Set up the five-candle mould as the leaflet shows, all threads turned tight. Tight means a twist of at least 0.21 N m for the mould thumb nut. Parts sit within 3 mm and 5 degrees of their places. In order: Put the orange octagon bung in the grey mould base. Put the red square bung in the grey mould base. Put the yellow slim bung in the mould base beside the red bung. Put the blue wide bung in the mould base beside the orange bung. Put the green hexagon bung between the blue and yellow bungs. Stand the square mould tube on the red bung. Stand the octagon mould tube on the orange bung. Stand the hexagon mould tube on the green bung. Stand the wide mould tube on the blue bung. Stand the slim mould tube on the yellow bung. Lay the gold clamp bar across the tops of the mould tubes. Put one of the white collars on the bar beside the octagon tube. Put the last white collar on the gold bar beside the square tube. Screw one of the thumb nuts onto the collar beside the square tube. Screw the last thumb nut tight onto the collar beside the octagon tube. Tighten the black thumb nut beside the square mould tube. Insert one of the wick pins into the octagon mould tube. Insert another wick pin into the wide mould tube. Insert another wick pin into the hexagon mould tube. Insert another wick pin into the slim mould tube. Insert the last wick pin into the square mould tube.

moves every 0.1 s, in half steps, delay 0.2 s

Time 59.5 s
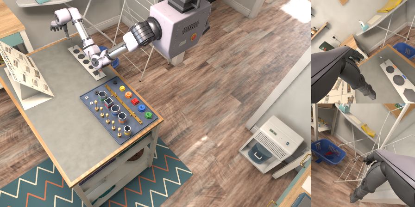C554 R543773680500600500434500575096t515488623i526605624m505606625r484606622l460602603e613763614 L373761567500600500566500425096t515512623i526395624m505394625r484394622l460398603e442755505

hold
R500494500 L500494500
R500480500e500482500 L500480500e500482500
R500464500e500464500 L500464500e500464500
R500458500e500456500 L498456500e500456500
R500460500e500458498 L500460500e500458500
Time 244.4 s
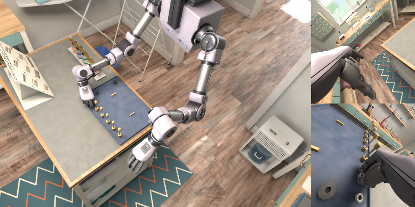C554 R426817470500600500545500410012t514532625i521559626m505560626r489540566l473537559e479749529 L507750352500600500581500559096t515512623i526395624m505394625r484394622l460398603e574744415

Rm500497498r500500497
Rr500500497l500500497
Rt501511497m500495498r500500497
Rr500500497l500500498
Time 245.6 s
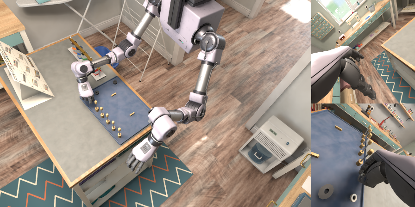C554 R426806470499600500545500410007t515536624i521554624m505561625r488541557l473538553e481751529 L507750352500600500581500559096t515512623i526395624m505394625r484394622l460398603e574744415

R483420537500512498500t500513496r500501499l500501499
R472446565502520498500
R465474583502524498500i500498499
R459492593500528498500
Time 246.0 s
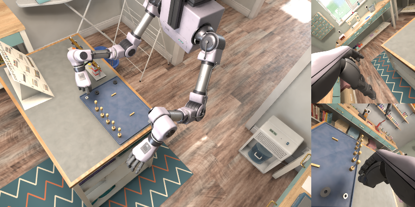C554 R424785473499600499541500409005t515537624i521553625m505561625r488542556l472540551e480751532 L507749352500600500581500559096t515512623i526395624m505394625r484394622l460398603e574744415

R459502595500528500500
R461502593500528500500
R459500595500528500500
R457500597500528500500t499512495i500499500
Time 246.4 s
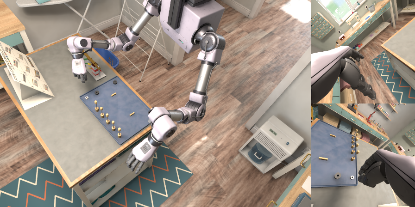C554 R416782493500600500522500402005t515536624i521553624m505561625r488543556l472540551e476755550 L506750353500600500581500559096t515512623i526395624m505394625r484394622l460398603e574744415

R459502595500528500500
R461502593500528500500
R461500593500528500500
R459500595500530500500
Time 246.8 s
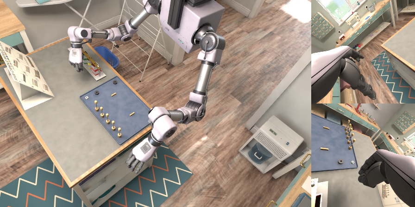C554 R407782514500600500500500400006t514536624i521553625m505561625r488543556l472540551e473754574 L507750352500600500581500559096t515512623i526395624m505394625r484394622l460398603e574744415

R459500595500528500500
R461500595500528500500
R461500593500528500500
R459502595500528500500
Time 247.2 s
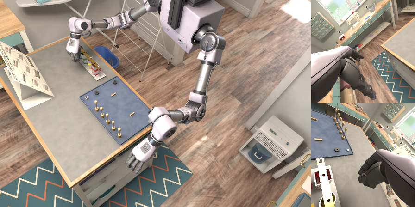C554 R398782535500600500479500402006t514536623i521553625m505561625r488543556l472540551e471746595 L507750352500600500581500559096t515512623i526395624m505394625r484394622l460398603e574744415

R459502595500528502500t501512497m500489495
R461500593500528502500
R459500595500528500500
R459500595500528500500
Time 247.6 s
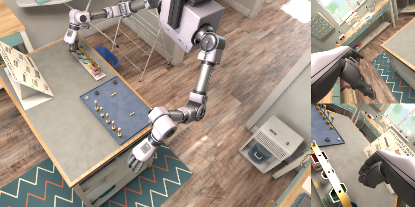C554 R389782556500600500458500409006t513536624i521553625m505561625r488543556l472540551e471735611 L506750352500600500581500559096t515512623i526395624m505394625r484394622l460398603e574744415

R461500595500530500500
R461500593500528500500t502513496i500500499m500488494
R461500587500526500500
R465502583502524502500
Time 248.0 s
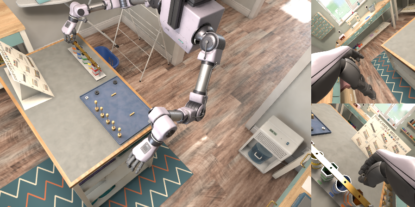C554 R380782577501600500439500421006t514536624i521553625m505561625r488543556l472540551e471725620 L507750352500600500581500559096t515512623i526395624m505394625r484394622l460398603e574744415

R474506561502518502500
R485510537502512500500
R493512516
R498510506
